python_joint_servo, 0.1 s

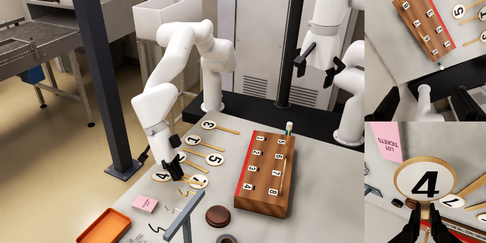R joints 5 36 2 83 34 52 60, 721 -166 908, 16 49 -86, -93 -21 -30, 17. L joints 31 -21 -4 106 -1 94 2, 383 170 1158, 1 -2 -100, -43 -90 1, 89. Camera 1354 257 1628, -71 -43 -56, -48 87 -6
right.servo_j([0.082, 0.623, 0.043, 1.457, 0.602, 0.911, 1.049])
right.gripper.move(0.017)
left.servo_j([0.539, -0.360, -0.066, 1.851, -0.010, 1.636, 0.027])
left.gripper.move(0.089)

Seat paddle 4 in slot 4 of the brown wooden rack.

right.servo_j([0.052, 0.580, 0.094, 1.525, 0.643, 0.840, 0.853])
right.gripper.move(0.000)
